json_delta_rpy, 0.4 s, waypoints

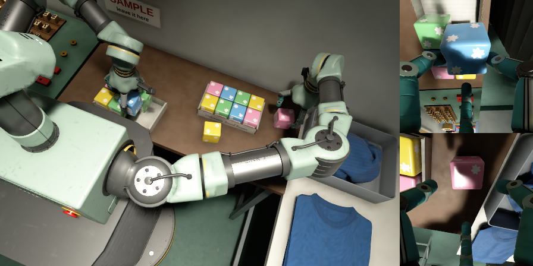R 513 -521 126, 0 0 -100, -24 -97 0, 92, tips 0 -54 147, 47 27 147, -47 27 147. L 321 32 151, 1 19 -98, -90 -42 -9, 61, tips 0 38 147, 33 -20 147, -33 -19 147. Base. Camera -80 -315 907, 44 8 -90, 36 -93 9

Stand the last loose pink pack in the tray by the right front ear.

{"right": {"thumb": {"thumb_x": 0.0, "thumb_y": 0.6, "thumb_z": 0.0}, "index": {"index_x": -0.2, "index_y": -0.2, "index_z": 0.0}, "middle": {"middle_x": 0.2, "middle_y": -0.2, "middle_z": 0.0}}, "left": {"position": {"x": 0.3, "y": 0.4, "z": -15.6}, "rotation": {"roll": 0.1, "pitch": 0.1, "yaw": -2.5}, "grip": 0.41, "thumb": {"thumb_x": 0.0, "thumb_y": -0.8, "thumb_z": -0.5}, "index": {"index_x": -1.1, "index_y": 1.2, "index_z": -0.9}, "middle": {"middle_x": 0.1, "middle_y": 0.0, "middle_z": 0.1}}}
